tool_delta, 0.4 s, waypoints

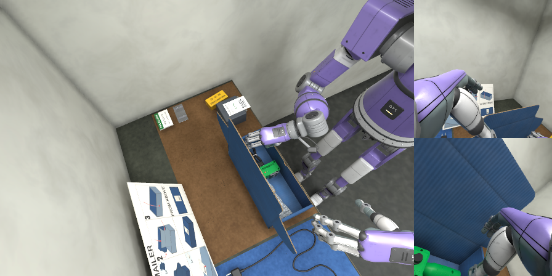R 114 830 378, -41 90 11, -91 -40 -15, 70, tips 15 4 124, 21 89 126, 4 89 125, -12 90 122. L 233 545 82, -39 64 66, 92 22 32, 96, tips 15 12 123, 21 -106 124, 4 -106 125, -13 -107 122. Base. Camera 1020, -9 89 45, 99 10 0

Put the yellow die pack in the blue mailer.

R363519550499522542499t500499500i500500500m500500500r500500500 L500500500
